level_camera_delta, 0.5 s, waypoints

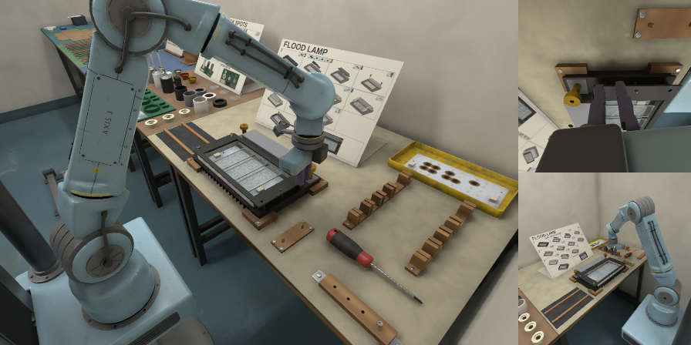R 95 416 524, 0 100 -1, -63 -1 -77, 15. Base. Camera 499, -2 61 79, 100 3 0

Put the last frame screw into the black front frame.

R556502311500500500500 B500500500
